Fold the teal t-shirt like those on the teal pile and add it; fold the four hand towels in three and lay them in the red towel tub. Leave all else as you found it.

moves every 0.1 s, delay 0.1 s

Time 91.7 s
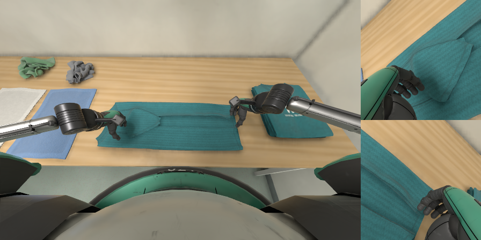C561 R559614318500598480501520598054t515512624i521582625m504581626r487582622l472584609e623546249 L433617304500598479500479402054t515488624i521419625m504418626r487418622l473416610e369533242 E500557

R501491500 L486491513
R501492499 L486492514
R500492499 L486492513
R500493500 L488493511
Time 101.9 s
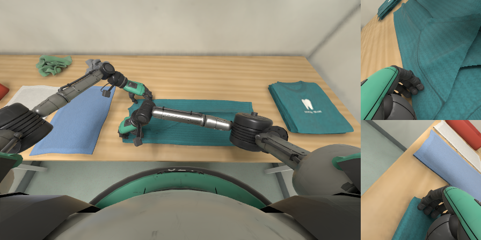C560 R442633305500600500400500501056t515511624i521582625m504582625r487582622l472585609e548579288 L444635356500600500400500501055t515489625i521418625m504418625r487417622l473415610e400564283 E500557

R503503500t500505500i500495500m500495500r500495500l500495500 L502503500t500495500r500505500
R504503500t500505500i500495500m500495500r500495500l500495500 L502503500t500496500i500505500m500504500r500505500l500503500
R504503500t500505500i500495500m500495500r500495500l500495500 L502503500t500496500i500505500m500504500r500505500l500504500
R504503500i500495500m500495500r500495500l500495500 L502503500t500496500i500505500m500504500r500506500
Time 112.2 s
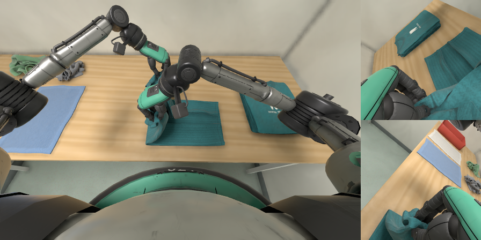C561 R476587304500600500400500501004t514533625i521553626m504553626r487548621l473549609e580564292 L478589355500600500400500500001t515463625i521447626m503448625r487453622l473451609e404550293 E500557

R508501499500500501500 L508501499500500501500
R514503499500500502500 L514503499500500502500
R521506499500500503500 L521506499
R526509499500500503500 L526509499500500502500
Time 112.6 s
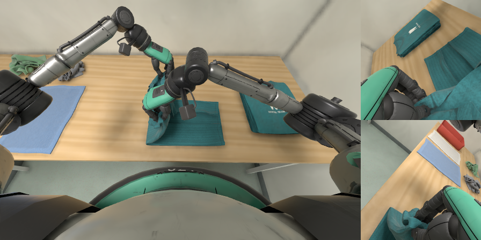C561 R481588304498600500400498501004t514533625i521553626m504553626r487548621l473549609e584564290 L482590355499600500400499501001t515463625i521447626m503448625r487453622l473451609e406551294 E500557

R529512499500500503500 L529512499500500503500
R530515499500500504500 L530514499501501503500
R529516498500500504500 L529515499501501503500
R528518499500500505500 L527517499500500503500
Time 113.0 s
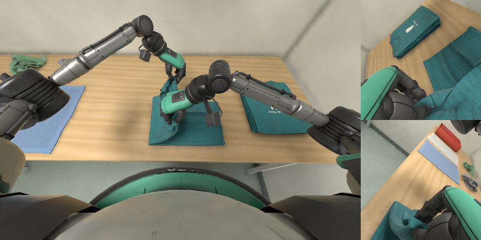C561 R492594303492600501400492501004t514534625i521553626m504553626r487548621l473549609e596565281 L494596354495600500400495501001t515463625i521447626m503448625r487453622l473451609e414552298 E500557

R527519499499500505500 L526519499500499503500
R526521499500500505500 L525520499500500503500
R525521499500500505500 L525521499500500503500
R525521499500500505500 L525521499501500503500
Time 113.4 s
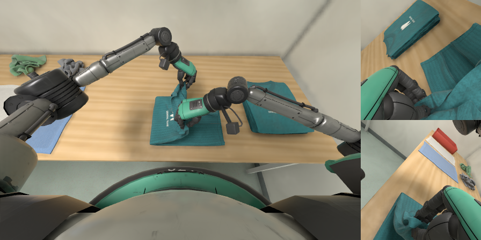C561 R504603303484599500401484501004t513534625i521553626m504553626r487548621l473549609e609563266 L506605354489599500401489501001t515463625i521447626m503448625r487453622l473451609e426555301 E500557

R526522499500500505500 L525521499501500504500e524501504
R526522498500500506500 L524521499500500503500e526501504
R525522498500500506500 L524521499500500503500
R525522499500500505500 L524522499500500503500
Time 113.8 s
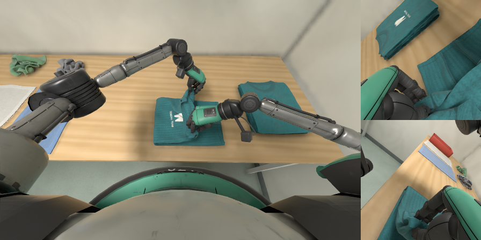C561 R513611302476597500403476501004t513534625i521553626m504553626r487548621l473549609e615560258 L515613354485599500401485501001t515463625i521447626m503448625r487453622l473451609e434556302 E500557

R524522499500500505500 L524521499501500503500
R522520499500500505500 L521520500501500502500
R519518499500500505500 L518517499501500502500
R514513499500500503500 L513511500
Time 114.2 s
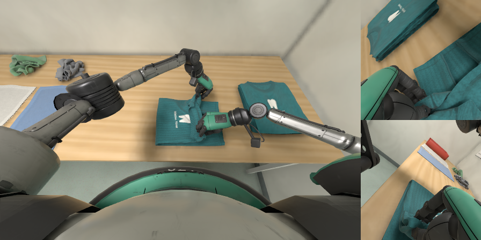C561 R522620302469595500405469501004t513534625i521553626m504553626r487548621l473549609e618557251 L524622353481598500402481501001t515463625i521447626m503448625r487453622l473451609e446557302 E500557

R508508499 L508507500500500501500
L503503500
R501501500500500500500
R500500500 L500499500
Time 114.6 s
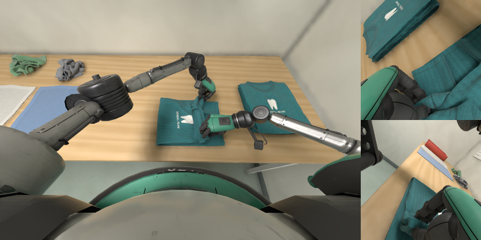C561 R525623302467594500406467501004t513534625i521553626m504553626r487548621l473549609e619557249 L527625353480598500402480501001t515463625i521447626m503448625r487453622l473451609e452558301 E500557

hold
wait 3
R499499499
hold
hold
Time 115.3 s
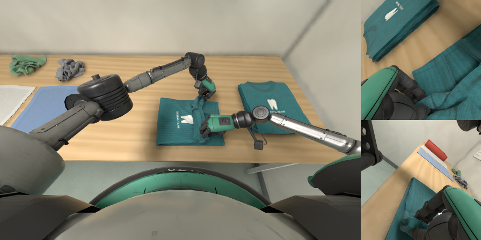C561 R525623302467594500406467501004t513534625i521553626m504553626r487548621l473549609e619557249 L527624353480598500402480501001t515463625i521447626m503448625r487453622l473451609e452558301 E500557

hold
R501502500 L501502500
R503504499 L502504500e502497501
R504506499 L504507499e504496501
R505507499 L504507500e506497500
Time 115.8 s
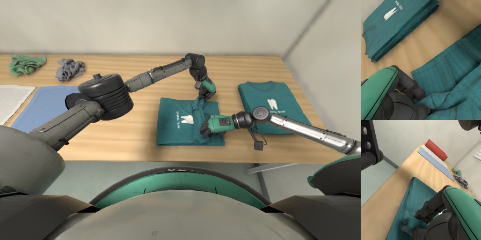C561 R526624302467594500406467501004t513534625i521553626m504553626r487548621l473549609e619557248 L528626353480598500402480501001t515463625i521447626m503448625r487453622l473451609e454557302 E500557

R505506499 L504507499
R504505498 L503505499
R502503499
L500501500
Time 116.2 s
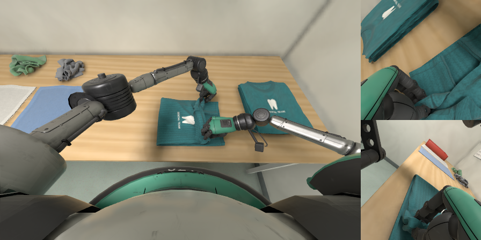C561 R527626301467594500406467501004t513534625i521553626m504553626r487548621l473549609e619557248 L529628353480598500402480501001t515463625i521447626m503448625r487453622l473451609e455557301 E500557

hold
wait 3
R500500500500500498500t503514496i499491497m501495498r500501501l499501500 L500499500500500498500t501485495i500507498m501503499r500499500l499499501
R499499500500500495500t502503499i500502500m500505500r499510502l497510502 L500499500500500496500t500497498i500496500m500493501r499488502l497491502
R498498500500500491500t501487500i500521501m500521500r499525502l497524502 L499498500500500495500t500515500i500483501m500478501r498473501l497478503e489501502
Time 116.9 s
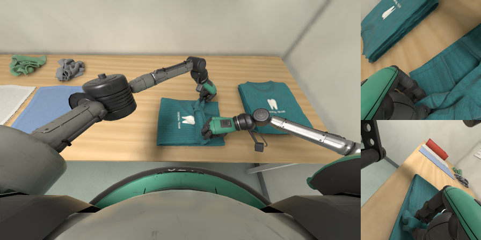C561 R527626301468595500405468501004t514534625i521554627m504553626r487548622l473549609e619557248 L529628353481598500402481501001t515463625i521447626m504447625r487453622l473451609e455557301 E500557

R498497500500500489500t501478500i500528500m500525499r498534501l500531500 L498497500500500493500t500526499i499473499m500474500r500469500l500471500e486501502
R497496500500500488500t501477499i499522498m500520498r500523499 L498496500500500492500t500528499m500482499r501481499
R496495500500500487500t501487499i500512498m500512499r502510498 L498495500500500491500t500516499i500486499m500489499r502491499
R496495500500500489500r502503498l502506499 L496495499500500492500t500505500r501494499l502492499
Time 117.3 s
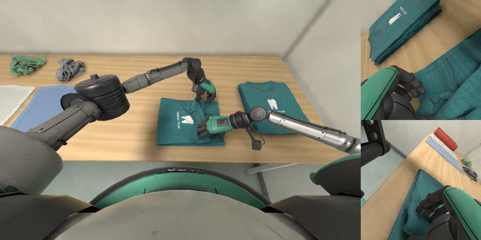C561 R527626301484599500401484501051t515513625i521580626m504578625r486580623l471581610e618557252 L529627353491600500400491501050t516487624i521421625m504422625r487422623l471422610e448559301 E500557

R496494501500500491500l501503499 L495495499500500493500
R496493501500500492500 L496494499500500494500l501496499
R496493501500500493500t500501500r500501500 L496494499500500494500
R496494501500500494500 L496494499500500495500
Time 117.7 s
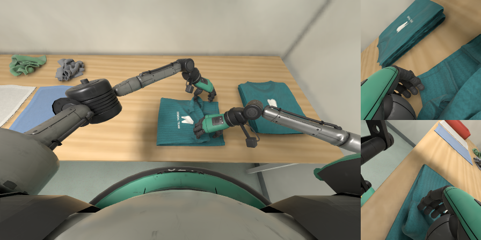C561 R526624302496600500400496501057t515511624i521582626m504582625r487582622l472584609e617558254 L528625353500600500400500501056t516489625i521418626m504418625r487417622l473415610e443561301 E500557

R496494501500500495500 L496495499500500496500
R496494501500500495500 L496494499500500496500
R497494501500500495500 L496494499500500496500
R496494501500500495500 L496494498500500496500
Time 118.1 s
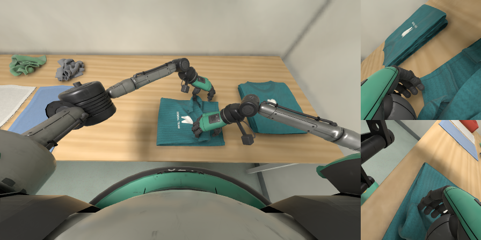C561 R525621302506600500400506501056t515511624i521582626m504582625r487583622l472585609e615559258 L526623352508600501400508501056t516489625i521418626m504418625r487417622l473415609e437562300 E500557

R496494500500500496500e496500509 L496495498499500496500
R496495500500500496500 L495495499499500497500
R497494501500500496500 L496494499500501497500
R496494501500500496500 L496494499500500497500
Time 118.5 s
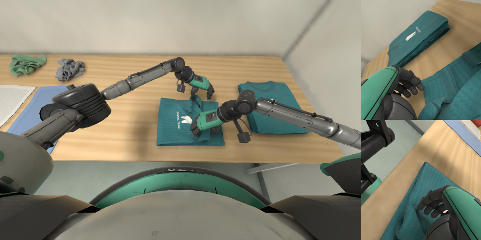C561 R524619302512599500401512501056t515511624i521582626m504582625r487583622l472585609e613560262 L525620352513599500401513501056t516489625i521418626m504418625r487417622l473415609e434563299 E500557

R496494501500500496500 L496495498500500497500
R497496501500500497500 L497495498500500497500
R498497501500500497500 L497497500500500498500
R499498500 L499498500
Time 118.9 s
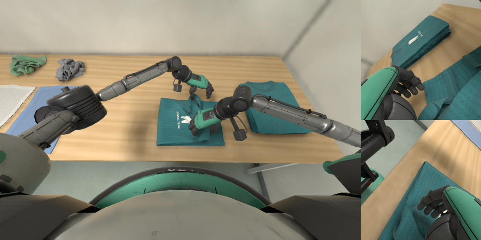C561 R523617303517599500401517502056t515511624i521582626m504582625r487583622l472585609e611561265 L523618351517598500402517501056t516489625i521418626m504418625r487417622l473415609e431564298 E500557

hold
hold
hold
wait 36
L503502500
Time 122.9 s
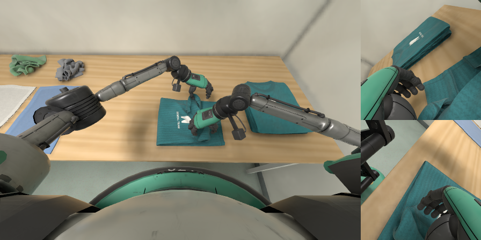C561 R523616303518598500402518501056t515511624i521582626m504582625r487583622l472585609e611561265 L523618351518598500402518501056t516489625i521418626m504418625r487417622l473415609e431564298 E500557

L506504501
L509506501
L511507501
L513508501
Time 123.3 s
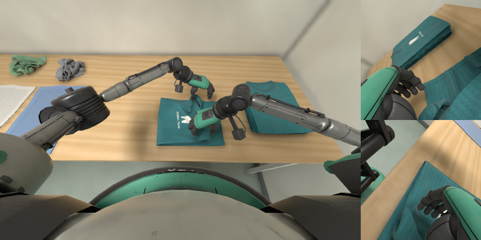C561 R523616303518598500402518501056t515511624i521582626m504582625r487583622l472585609e611561265 L526620351518598500402518501056t516489625i521418626m504418625r487417622l473415609e434564298 E500557

L513508501
L513508501
L513507500
L512505498
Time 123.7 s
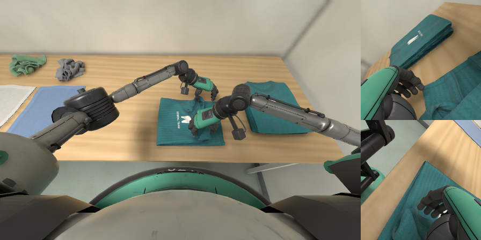C561 R523616303518598500402518501056t515511624i521582626m504582625r487583622l472585609e611561265 L532624352517598500402517501056t516489625i521418626m504418625r487417622l473415609e440565298 E500557

L511503495
L508501491
L505499487
L502498485
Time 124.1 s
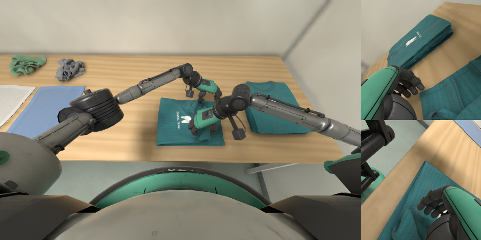C561 R523616303518598500402518501056t515511624i521582626m504582625r487583622l472585609e611561265 L536625348517598500402517501056t516489625i521418626m504418625r487417622l473415609e442566297 E500557

L501497485e487500499
L500495487e487498500
L499491488e488498501
L498489491e489497501
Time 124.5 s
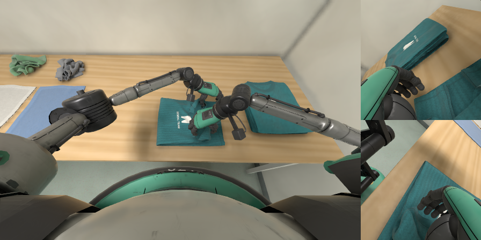C561 R523616303518598500402518501056t515511624i521582626m504582625r487583622l472585609e611561265 L536623343517598500402517501056t516489625i521418626m504418625r487417622l473415609e438566297 E500557

L498486494
L497485496
L497485496
L497488497
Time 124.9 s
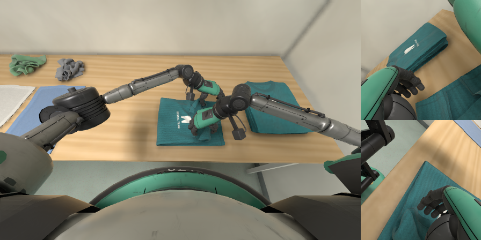C561 R523616303518598500402518501056t515511624i521582626m504582625r487583622l472585609e611561265 L535618341518598500402518501056t516489625i521418626m504418625r487417622l473415609e434565298 E500557

L498491498
L499495500
hold
hold
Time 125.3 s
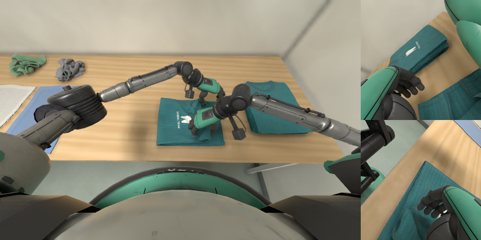C561 R523616303518598500402518501056t515511624i521582626m504582625r487583622l472585609e611561265 L534614340517598500402517501056t516489625i521418626m504418625r487417622l473415609e432563298 E500557

hold
R499500500 L497500501500500499500
R497500500 L493501502
R495500500500500499500 L486502503500500499500
R493500500500500498500 L481503504500500498500
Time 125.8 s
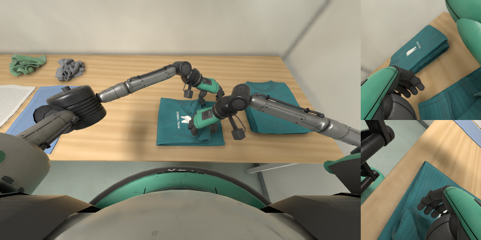C561 R522616303518598500402518501056t515511624i521582626m504582625r487583622l472585609e610562266 L532615341518598500402518501056t516489625i521418626m504418625r487417622l473415609e430564298 E500557

R492501501500500498500 L476504506500500498500
R491501501500500498500 L473505507500500498500
R490501501500500497500 L472505507500500498500
R490501500 L472505507500500498500
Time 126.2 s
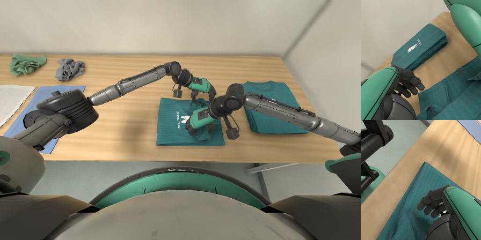C561 R519617303521598500402521501056t515511624i521582626m504582625r487583622l472585609e608564268 L524616343521598500402521501056t516489625i521418626m504418625r487417622l473415609e425566295 E500557

R491501500500500498500 L474504507500500498500e485500494
R493501501500500498500 L478504505500500498500e488499496
R495501500 L485503504
R497501500 L490502503
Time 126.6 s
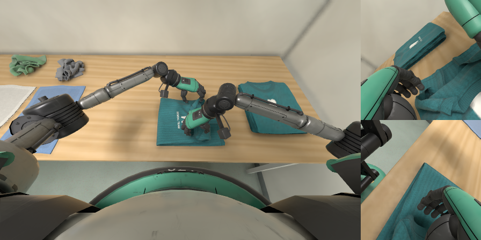C561 R516617304524597500403524501056t515511624i521582626m504582625r487583622l472585609e604566271 L514618346524597500403524501056t516489625i521418626m504418625r487417622l473415609e418566293 E500557

L496500501
hold
hold
hold
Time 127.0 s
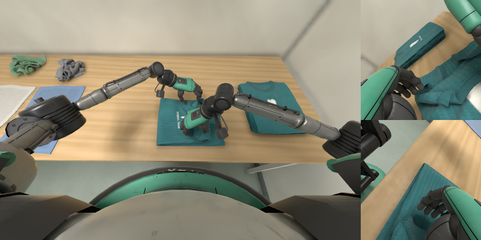C561 R515618304524597500403524501056t515511624i521582626m504582625r487583622l472585609e603566272 L511619346524597500403524501056t516489625i521418626m504418625r487417622l473415609e417567292 E500557

R500503500 L500502500
R500507500 L501505500
R501511500 L502509500
R502513500 L505511500
R506512499 L509510500
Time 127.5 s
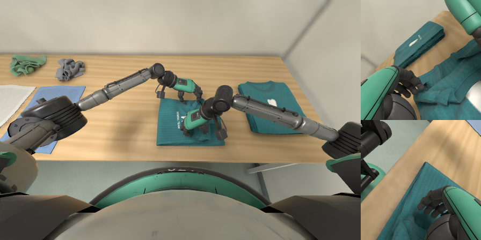C561 R515621304524597500403524501056t515511624i521582626m504582625r487583622l472585609e603568271 L511621346524597500403524501056t516489625i521418626m504418625r487417622l473415609e419568292 E500557

R509509499 L512507499
R512505499 L515504499
R515502499 L516502499
R515500499 L516500500500500499500
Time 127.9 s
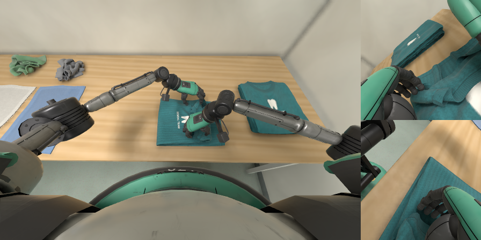C561 R518624304524597500403524501056t515511624i521582626m504582625r487583622l472585609e605567269 L516624346524597500403524501056t516489625i521418626m504418625r487417622l473415609e422569292 E500557

R515500499 L516500500
R515501499500500499500 L517500500
R516501499 L516500500
R515500499 L516500500
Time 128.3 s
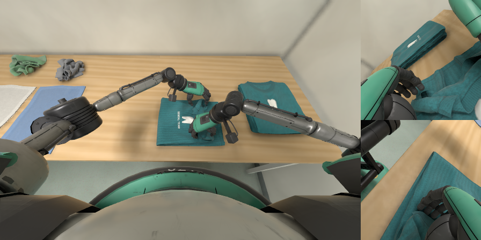C561 R525625303525597500403525501056t515511624i521582626m504582625r487583622l472585609e610563264 L524625346525597500403525501056t515489625i521418626m504418625r487417622l473415609e429569294 E500557

R515500499 L516501500
R515500499 L516501500
R515500499 L516501500
R515500500 L516501500
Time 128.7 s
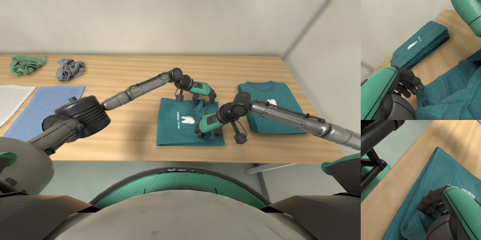C561 R532625303525597500403525501056t515511624i521582626m504582625r487583622l472585609e614559261 L530625346525597500403525501056t515489625i521418626m504418625r487417622l473415609e435570295 E500557

R515500500 L516502500
R515500499 L517501500
R514500499 L516501500500500500500e515496504
R512500499 L512501501
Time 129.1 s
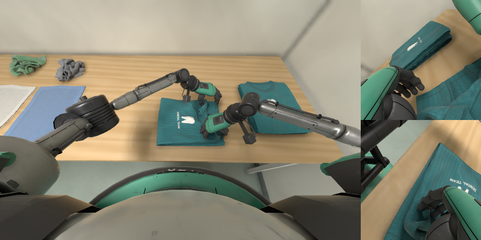C561 R538625303525597500403525501056t515511624i521582626m504582625r487583622l472585609e617556257 L537626346525597500403525501056t515489625i521418626m504418625r487417622l473415609e441569296 E500557

R509500499 L509500501
R504500500 L505500500
R501500500
hold
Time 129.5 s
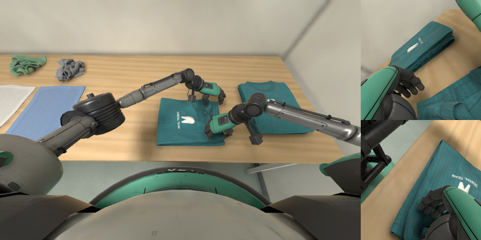C561 R541625302525597500403525501056t515511624i521582626m504582625r487583622l472585609e618554256 L541626347525597500403525501056t515489625i521418626m504418625r487417622l473415609e444568296 E500557

hold
hold
hold
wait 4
R500496500 L504500499
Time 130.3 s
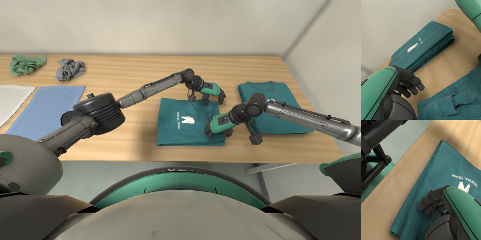C561 R541625302525597500403525501056t515511624i521582626m504582625r487583622l472585609e618554256 L541626347525597500403525501056t515489625i521418626m504418625r487417622l473415609e444568296 E500557

R500492500 L508500498
R501488500 L514501498
R501485499 L518501498
R501482499 L520500497
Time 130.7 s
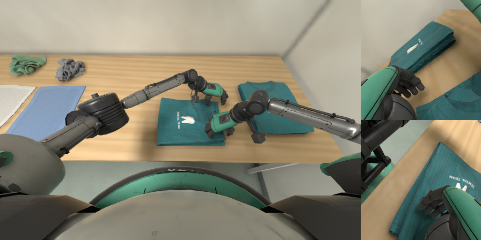C561 R541622302525597500403525501056t515511624i521582626m504582625r487583622l472585609e618553256 L545626346525597500403525501056t515489625i521418626m504418625r487417622l473415609e447568296 E500557

R502481498 L520500497e517494502
R504482497 L520500497e518490503
R505483495 L519499498e519489503
R507483494 L518499498e519490502
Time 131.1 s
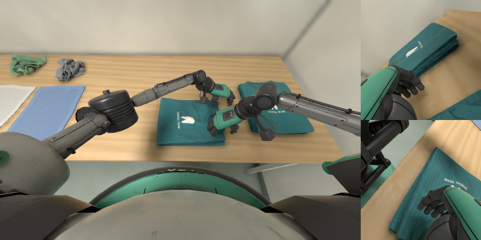C561 R543613301525597500403525501056t515511624i521582626m504582625r487583622l472585609e621548254 L554627345525597500403525501056t515489625i521418626m504418625r487417622l473415609e457565297 E500557

R508484492 L516500498e518492502
R510484492 L513500498e514494501
R510485492 L510498498e510495500
R511486492 L505494497e501496502
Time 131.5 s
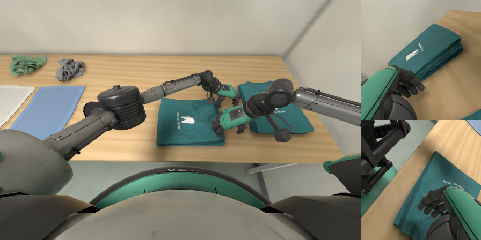C561 R546607298525597500403525501056t515511624i521582626m504582625r487583622l472585609e623543251 L559627344525597500403525501056t515489625i521418626m504418625r487417622l473415609e462562297 E500557

R512488492 L501489496e491496505
R512491493 L498485495
R510492495 L498482494
R509494496 L497480494
